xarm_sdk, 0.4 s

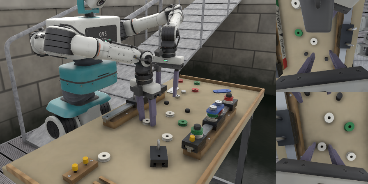R 445 -85 15, 3 8 -100, 97 -26 0, 56. L 442 75 83, -1 0 -100, -98 -17 1, 64. Base. Camera 930 -832 463, -54 77 -34, 82 58 -1
right.set_servo_cartesian([444.8, -85.2, 14.9, 179.8, -5.0, 75.0])
right.set_gripper_position(370)
left.set_servo_cartesian([441.8, 75.4, 82.7, 179.4, 0.4, -80.1])
left.set_gripper_position(423)
base.move(0.0, 0.0, 0.0)

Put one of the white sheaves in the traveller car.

right.set_servo_cartesian([444.8, -85.2, 14.6, 179.8, -5.1, 75.0])
left.set_servo_cartesian([484.6, 30.8, 50.7, 180.3, 0.1, -75.9])
